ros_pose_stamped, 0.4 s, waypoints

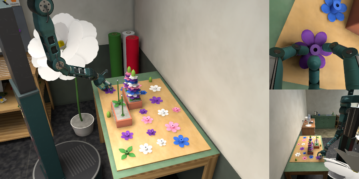R 445 29 774, 47 -25 -85, -47 -88 1, 32, tips 0 -22 145, 25 15 152, 19 -11 99. Base. Camera -255 -1265 1731, 50 67 -55, 80 -60 -1
pose: {position: {x: 0.4447, y: 0.0288, z: 0.7743}, orientation: {x: 0.933, y: -0.231, z: 0.267, w: 0.070}}
gripper: {position: 0.0316}
thumb: {thumb_x: 0.0000, thumb_y: -0.0218, thumb_z: 0.1449}
index: {index_x: 0.0252, index_y: 0.0145, index_z: 0.1524}
middle: {middle_x: 0.0185, middle_y: -0.0107, middle_z: 0.0991}
base: {forward: 0.0000, left: 0.0000, turn_left: 0.000}

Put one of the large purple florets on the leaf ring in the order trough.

pose: {position: {x: 0.4448, y: 0.0288, z: 0.7743}, orientation: {x: 0.933, y: -0.230, z: 0.267, w: 0.070}}
gripper: {position: 0.0248}
thumb: {thumb_x: 0.0000, thumb_y: -0.0198, thumb_z: 0.1449}
index: {index_x: 0.0177, index_y: 0.0105, index_z: 0.1546}
middle: {middle_x: 0.0186, middle_y: -0.0103, middle_z: 0.0991}
base: {forward: -0.0002, left: 0.0000, turn_left: 0.000}
